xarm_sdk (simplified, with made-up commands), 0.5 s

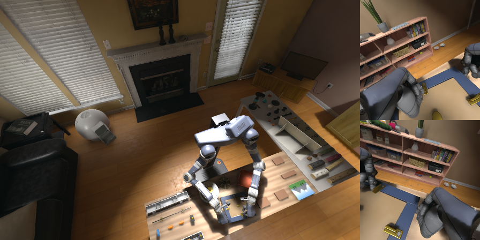R 541 -216 43, 6 39 -92, 99 -15 0, 0, tips 21 44 80, 17 47 124, 6 43 75, -10 41 66, -22 39 60. L 564 -67 68, -5 -32 -95, -99 15 0, 0, tips 21 -44 80, 17 -48 125, 6 -43 74, -10 -40 66, -22 -38 60. Base. Camera 504 -576 1587, -58 19 -79, 35 93 -3
right.set_servo_cartesian([540.6, -215.7, 43.0, -179.9, -23.2, 81.5])
right.set_gripper_position(0)
right.move_thumb(21.4, 43.8, 80.5)
right.move_index(17.4, 46.7, 124.1)
right.move_middle(6.0, 43.4, 74.5)
right.move_ring(-9.7, 40.6, 66.5)
right.move_little(-22.5, 39.2, 59.5)
left.set_servo_cartesian([564.0, -66.9, 68.2, -179.9, -18.7, -98.5])
left.set_gripper_position(0)
left.move_thumb(20.9, -44.3, 80.5)
left.move_index(17.1, -47.9, 124.6)
left.move_middle(6.5, -43.2, 74.5)
left.move_ring(-9.8, -39.7, 66.3)
left.move_little(-22.2, -38.3, 60.0)
base.move(0.0, 0.0, 0.0)

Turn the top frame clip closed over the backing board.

right.set_servo_cartesian([542.3, -204.4, 43.8, -179.9, -23.1, 81.4])
right.move_thumb(21.4, 43.9, 80.5)
right.move_index(17.1, 48.9, 125.1)
right.move_middle(5.8, 43.2, 74.4)
right.move_ring(-9.7, 40.6, 66.4)
left.set_servo_cartesian([560.4, -80.0, 66.6, -180.0, -18.7, -98.6])
left.move_thumb(21.4, -44.3, 80.4)
left.move_index(16.9, -46.4, 124.0)
left.move_middle(6.3, -43.5, 75.0)
left.move_ring(-9.8, -39.7, 66.2)
left.move_little(-22.1, -38.4, 60.4)
base.move(0.0, -0.1, 0.0)
